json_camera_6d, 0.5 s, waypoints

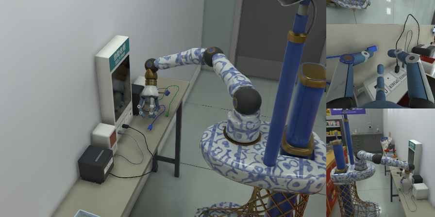R -70 34 1913, -6 100 -5, -74 -7 -67, 39, tips 0 -28 147, 24 14 147, -24 14 146. Base. Camera 1977, 0 -82 -57
{"arm": {"position": [-0.070, 0.034, 1.913], "rotation": [0.670, 0.001, -0.742, -0.740, -0.073, -0.669], "gripper": 0.039, "thumb": [0.000, -0.028, 0.147], "index": [0.024, 0.014, 0.147], "middle": [-0.024, 0.014, 0.146]}, "base": [0.000, 0.000, 0.000]}

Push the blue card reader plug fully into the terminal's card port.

{"arm": {"position": [-0.052, 0.045, 1.941], "rotation": [0.335, -0.106, -0.936, -0.928, -0.210, -0.308], "gripper": 0.039, "thumb": [0.000, -0.028, 0.147], "index": [0.024, 0.014, 0.147], "middle": [-0.024, 0.014, 0.146]}, "base": [0.000, 0.000, 0.000]}
